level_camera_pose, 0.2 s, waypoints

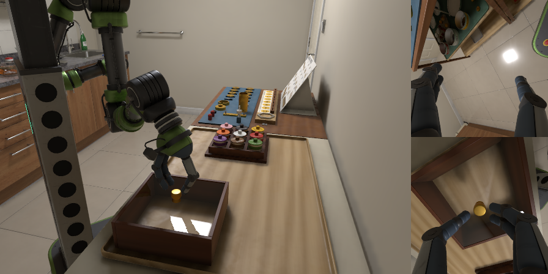R -68 388 599, 0 100 0, -84 0 55, 34, tips 0 -25 145, 12 25 146, -12 25 146. L -351 453 1436, 47 82 32, -68 57 -46, 126, tips 0 75 145, 12 -74 147, -12 -74 147. Base. Camera 510, 0 40 92, 100 -1 0
R483597400500600500416500555034t500500500i500500500m500500500 L412613609547582532432557454126t500500500i500500500m500500500 B500500500

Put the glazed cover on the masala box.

R483603400500600500416500555028t500505499i500495499m500496499
